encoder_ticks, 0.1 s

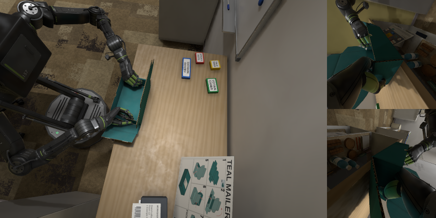R joints 49 39 -48 99 66 -46 -87, 599 -112 838, 87 8 -49, -19 96 -19, 0, tips 15 40 124, 21 53 127, 5 50 123, -11 47 119, -28 49 109. L joints 57 43 -58 104 59 -47 -46, 576 116 839, 70 5 -71, -9 100 -2, 6, tips 15 -38 121, 21 -57 123, 4 -61 123, -13 -62 121, -27 -64 109. Torso joints 294. Base. Camera 792 -353 1689, -5 37 -93, 97 22 4
2605,2496,1503,3170,2804,1522,1064,0,15,40,124,21,53,127,5,50,123,-11,47,119,-28,49,109,2697,2538,1388,3226,2715,1509,1525,6,15,-38,121,21,-57,123,4,-61,123,-13,-62,121,-27,-64,109,294,0,0,2048

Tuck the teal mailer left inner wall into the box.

2589,2496,1495,3152,2815,1545,1021,0,21,81,99,18,26,113,5,44,120,-11,46,119,-28,49,109,2687,2535,1378,3221,2675,1530,1530,1,19,-58,113,20,-46,120,4,-58,122,-13,-59,121,-27,-61,109,293,0,0,2048
